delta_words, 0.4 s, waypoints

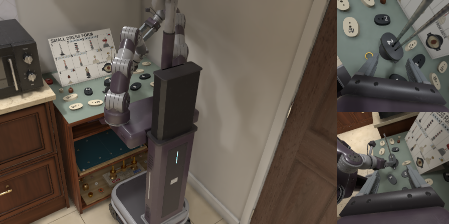R -106 762 1859, -64 65 -41, -53 2 85, 74. L -215 965 1725, -55 82 15, 9 -12 99, 76. Base. Camera 1884, 4 58 81, 100 -7 0

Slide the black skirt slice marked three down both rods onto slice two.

R right 0 L right 4 down 3 away 105 tipaway 1 cw 23 tipleft 11 B500500500
